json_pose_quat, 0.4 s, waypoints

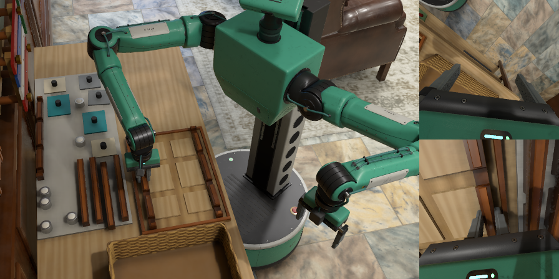R 558 -61 812, 0 -1 -100, 86 -51 0, 21. L 438 538 1059, 0 0 -100, 0 100 0, 110. Base. Camera 1190 824 2195, -49 -46 -74, -72 70 5
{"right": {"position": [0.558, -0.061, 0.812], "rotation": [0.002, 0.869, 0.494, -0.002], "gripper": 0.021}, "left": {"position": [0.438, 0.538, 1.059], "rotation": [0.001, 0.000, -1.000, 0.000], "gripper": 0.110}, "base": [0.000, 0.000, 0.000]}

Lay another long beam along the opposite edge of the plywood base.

{"right": {"position": [0.558, -0.061, 0.810], "rotation": [0.001, 0.869, 0.494, -0.002], "gripper": 0.037}, "left": {"position": [0.438, 0.537, 1.060], "rotation": [0.000, 0.000, -1.000, 0.000]}}
